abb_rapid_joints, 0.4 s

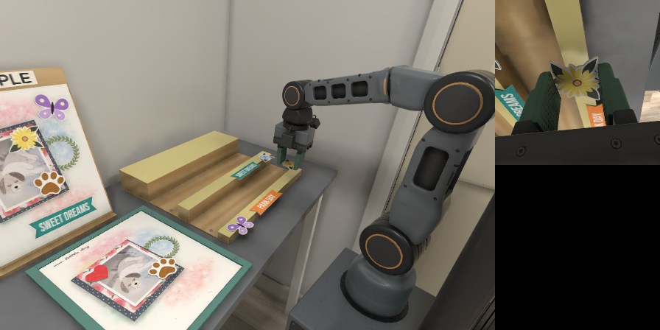R joints 7 -10 117 0 72 -106, 374 -37 73, 0 0 -100, -99 -16 0, 41. Torso joints 192. Base. Camera 6 596 416, 57 -69 -45, -74 -66 8
MoveAbsJ [6.6,-9.7,117.0,-0.2,72.5,-105.6], vmax, fine, tool0;
g_MoveTo 40.7;
Set_torso [191.9];
Set_base [0.0,0.0,0.0];

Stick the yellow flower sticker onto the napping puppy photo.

MoveAbsJ [-10.3,-7.3,113.9,0.2,73.4,-88.1], vmax, fine, tool0;
g_MoveTo 36.9;
